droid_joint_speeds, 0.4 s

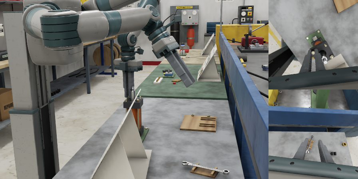R joints 84 60 -82 121 -125 83 73, 654 -342 332, 57 -10 -82, -18 -98 0, 38. L joints 114 -1 -132 130 -97 43 -169, 371 -1 191, 0 0 -100, 91 -41 0, 12. Torso joints 831. Base. Camera 676 -1420 561, -19 95 -23, 98 19 -3

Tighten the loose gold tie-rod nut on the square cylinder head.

[0.00, 0.00, 0.00, 0.00, 0.00, 0.00, 0.00, 0.70, -0.01, 0.01, 0.01, 0.00, 0.00, 0.01, 0.08, 0.79, 0.000, 0.000, 0.000, 0.000]
